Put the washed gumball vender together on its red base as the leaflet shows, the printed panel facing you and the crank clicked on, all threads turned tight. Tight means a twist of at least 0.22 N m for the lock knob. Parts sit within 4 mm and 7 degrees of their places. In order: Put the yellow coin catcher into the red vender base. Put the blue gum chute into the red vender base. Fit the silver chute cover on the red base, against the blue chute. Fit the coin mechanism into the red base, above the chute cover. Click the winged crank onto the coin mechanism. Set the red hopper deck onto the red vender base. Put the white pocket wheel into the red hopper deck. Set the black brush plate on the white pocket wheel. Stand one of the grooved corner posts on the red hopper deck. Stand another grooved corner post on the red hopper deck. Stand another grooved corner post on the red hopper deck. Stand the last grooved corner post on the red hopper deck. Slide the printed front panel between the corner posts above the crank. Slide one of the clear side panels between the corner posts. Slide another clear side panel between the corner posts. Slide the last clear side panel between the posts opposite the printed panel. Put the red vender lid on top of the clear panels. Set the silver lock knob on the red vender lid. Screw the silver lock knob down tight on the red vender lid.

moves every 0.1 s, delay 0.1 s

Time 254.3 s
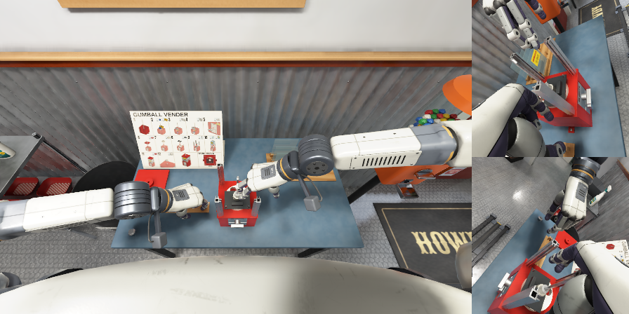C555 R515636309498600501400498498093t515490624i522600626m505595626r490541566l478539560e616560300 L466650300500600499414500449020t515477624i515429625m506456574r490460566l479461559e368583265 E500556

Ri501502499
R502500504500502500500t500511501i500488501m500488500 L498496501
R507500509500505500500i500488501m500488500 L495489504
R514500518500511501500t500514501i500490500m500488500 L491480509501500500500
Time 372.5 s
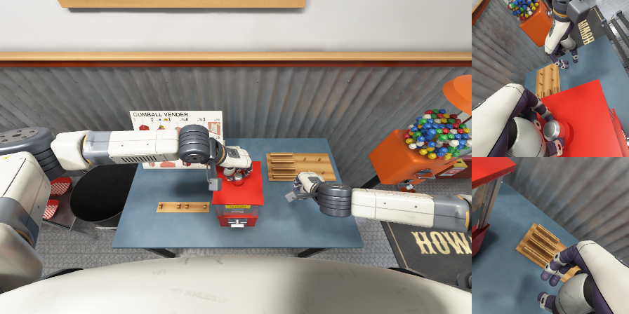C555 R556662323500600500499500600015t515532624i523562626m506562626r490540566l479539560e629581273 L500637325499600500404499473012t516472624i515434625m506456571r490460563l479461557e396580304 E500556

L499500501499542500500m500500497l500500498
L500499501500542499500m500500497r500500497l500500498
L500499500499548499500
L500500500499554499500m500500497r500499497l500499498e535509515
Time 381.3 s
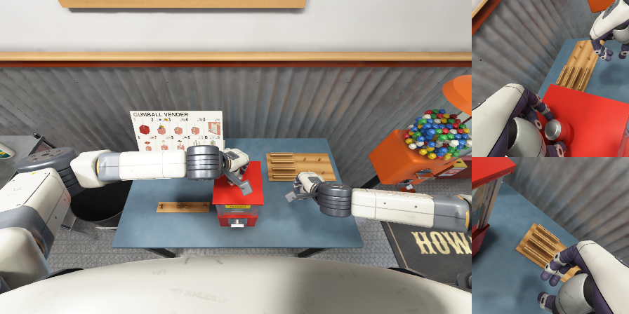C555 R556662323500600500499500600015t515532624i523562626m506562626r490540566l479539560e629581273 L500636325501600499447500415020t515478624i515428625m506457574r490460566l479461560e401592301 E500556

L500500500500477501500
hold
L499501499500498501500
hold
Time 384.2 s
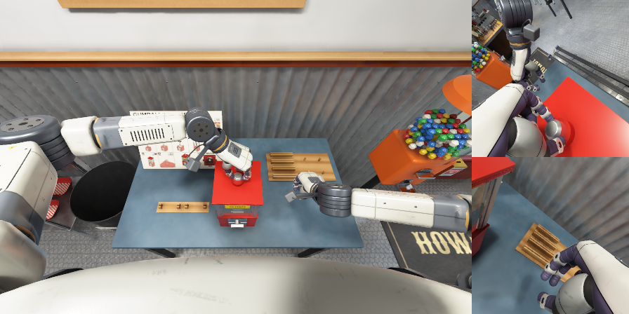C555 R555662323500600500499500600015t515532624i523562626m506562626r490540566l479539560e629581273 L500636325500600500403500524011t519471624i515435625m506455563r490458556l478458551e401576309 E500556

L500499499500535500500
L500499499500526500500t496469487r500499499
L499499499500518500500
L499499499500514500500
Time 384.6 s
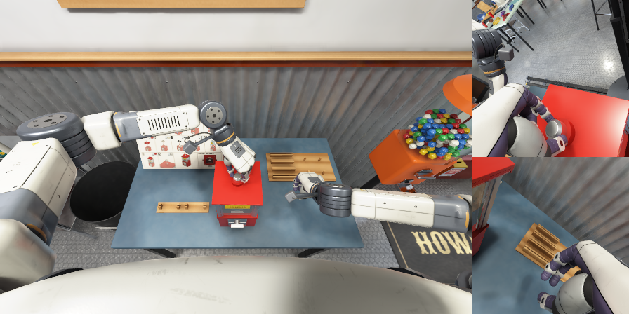C556 R555662323500600500499500600015t515532624i523562626m506562626r490540566l479539560e629581272 L500636325500600500424500565011t522471623i515435625m506455562r490457556l478458551e409578312 E500556

L499500499500495500500t493470487
hold
hold
hold
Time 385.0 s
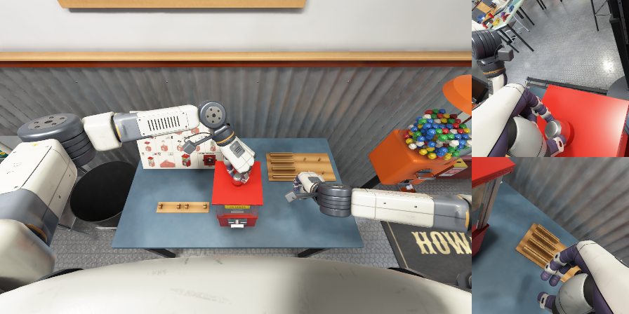C555 R556662323499600500499500600015t515532624i523562626m506562626r490540566l479539560e629581273 L500637325501600500422501563011t519471624i515435625m506455562r490457555l478458551e409578312 E500556

hold
L501499500500506500500
L501499500500510500500t494470487i506534484
L501499500500513500500
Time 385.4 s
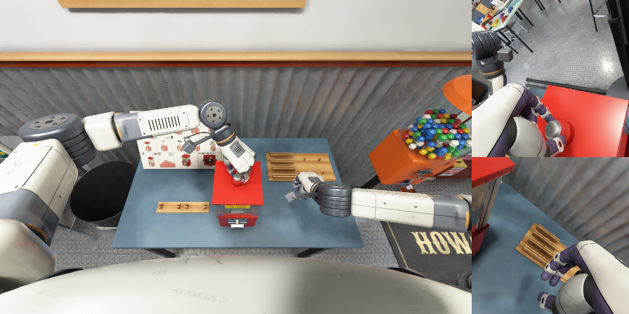C555 R556662323500600500499500600015t515532624i523562626m506562626r490540566l479539560e629581273 L500636325501600500425501566011t519471624i515435625m506455562r490457555l478458551e409578312 E500556

L501499500501514500500
L501499501501514500500
L501499501500514501500
L500500500500497500500t491470487
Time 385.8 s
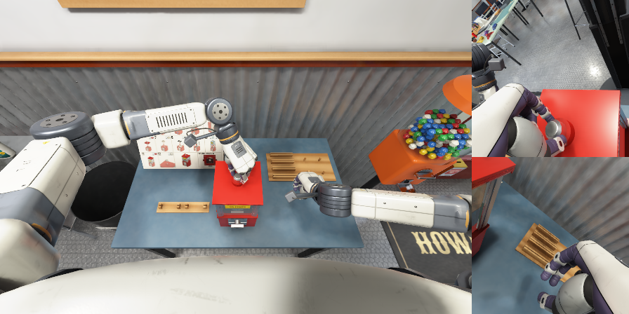C555 R556662323500600500499500600015t515532624i523562626m506562626r490540566l479539560e629581273 L500636325501600500437500577011t521471624i515435625m506455562r490457555l478458551e413579314 E500556

hold
hold
hold
hold
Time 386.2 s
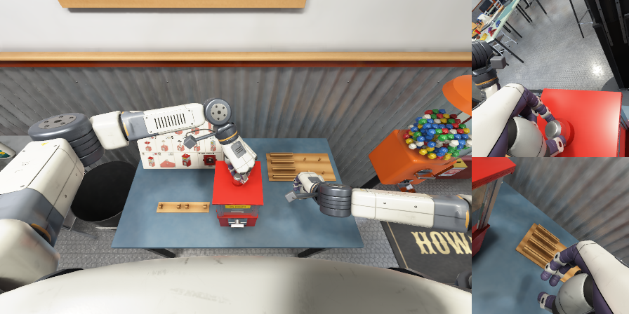C555 R556662323500600500499500600015t515532624i523562626m506562626r490540566l479539560e629581273 L500637325501600500433501574011t519471624i515435625m506455562r490457555l478458551e413579314 E500556

Lt496480493i504523491
Lt498495499i501506499
Lt500501500i500498500
Lt499503500i500496500
Lt498507500i500494500m500500501r500500501l500500501
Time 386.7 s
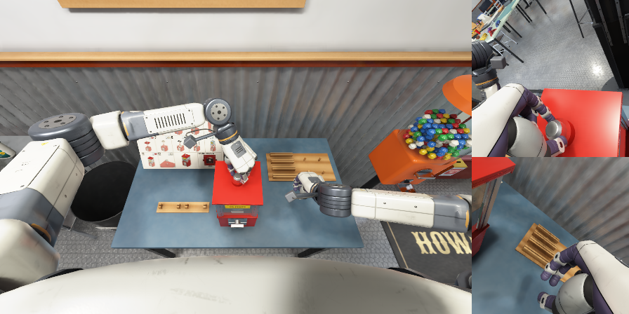C555 R556662323500600500499500600015t515532624i523562626m506562626r490540566l479539560e629581273 L500636325501600500433501574013t520472624i516434625m506455562r490457555l478458551e412579314 E500556

Lt497510500i500490500m500501505r500502504l501502503
Lt496508500i499494500m500502507r500503505l501503504
Lt497504500m500502508r500502506l500501503
Lt498500500m500500506l500501502
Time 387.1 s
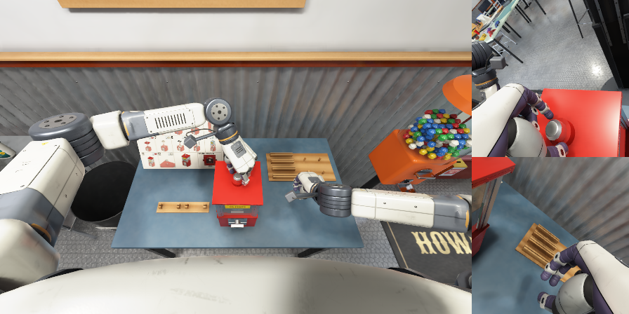C555 R556662323500600500499500600015t515532624i523562626m506562626r490540566l479539560e629581273 L500636325501600500433500574026t517481624i515424625m506456567r490459559l479460554e413579314 E500556

Lm500500504l500500502
Lr500500502
Lm500500501r500500502l500500502
Lr500500502
Lm500500501r500500502l500500502
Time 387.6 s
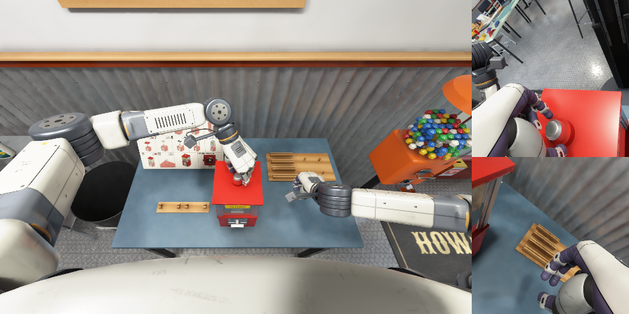C555 R556662323500600500499500600015t515532624i523562626m506562626r490540566l479539560e629581273 L500636325501600500433500574026t515482624i515424625m506457573r490460564l478461557e413579314 E500556

L500496500
L500489500
L500480500l501500501
L499473499
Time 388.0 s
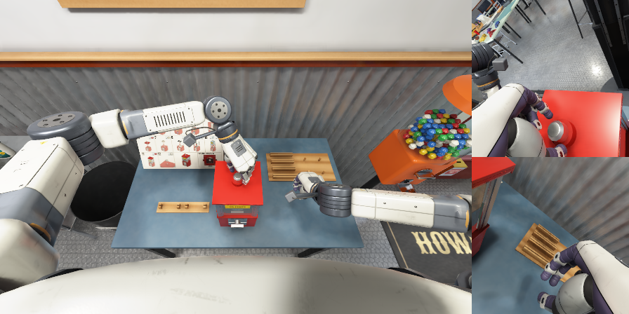C555 R556662323500600500499500600015t515532624i523562626m506562626r490540566l479539560e629581273 L500634325501600500433500574026t515482624i515424625m506457574r490460566l478461559e412578314 E500556

L494472497e490484501
L486474493
L473481488
L461486483
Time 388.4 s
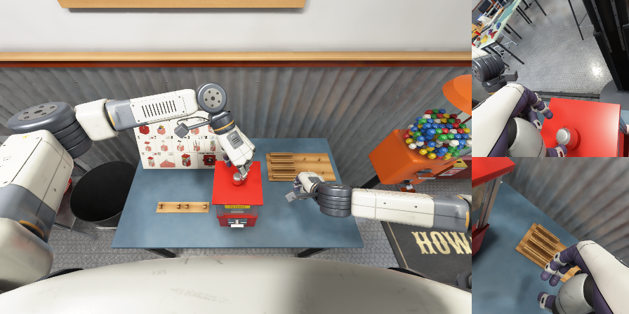C555 R555662323499600500499500600015t515532624i523562626m506562626r490540566l479539560e629581273 L498625324501600501433500574026t515482624i515424625m506457574r490460566l479461559e409573314 E500556

L453489479
L451489478e456491473
L458491480e461490474
L468493485
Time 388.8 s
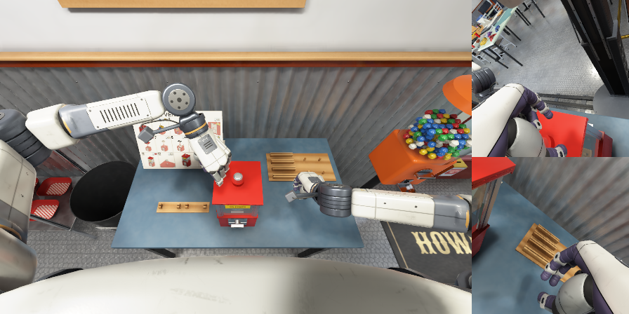C555 R556662323499600500499500600015t515532624i523562626m506562626r490540566l479539560e629581273 L480619316501600501433500574026t515482624i515424625m506457574r490460566l479461559e393570306 E500556

L482496491
L492498497
hold
hold
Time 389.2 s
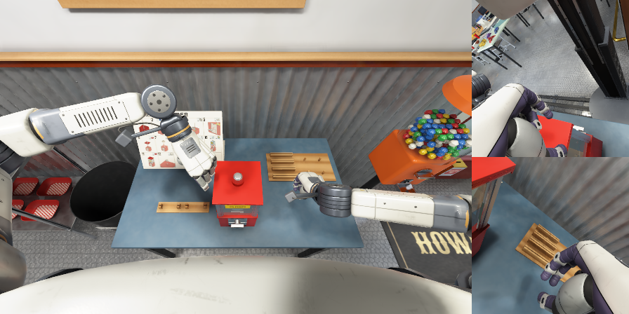C555 R556662323499600500499500600015t515532624i523562626m506562626r490540566l479539560e629581273 L473618312501600501433500574026t515482624i515424625m506457574r490460566l479461559e385568299 E500556

hold
hold
hold
hold
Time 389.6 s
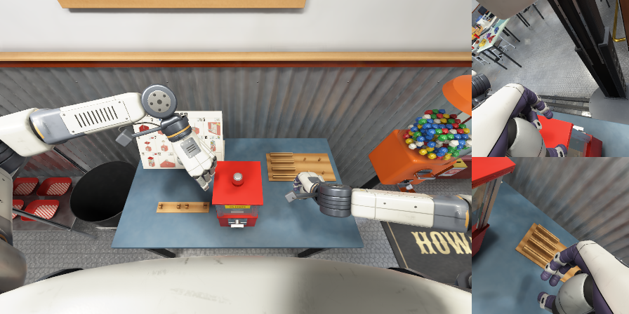C555 R556662323500600500499500600015t515532624i523562626m506562626r490540566l479539560e629581273 L473618312501600500433500574026t515482624i515424625m506457574r490460566l479461559e385568299 E500556

hold
hold
hold
hold
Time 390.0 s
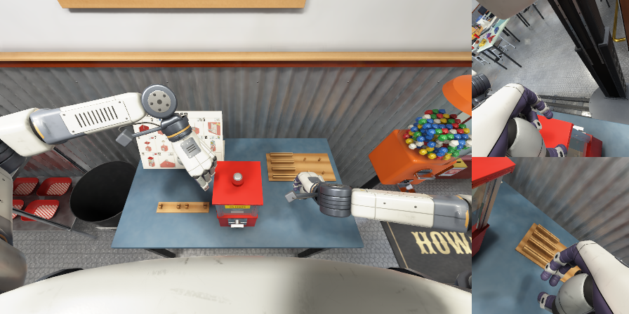C555 R556662323500600500499500600015t515532624i523562626m506562626r490540566l479539560e629581273 L473618312501600500433500574026t515482624i515424625m506457574r490460566l479461559e385568299 E500556

done
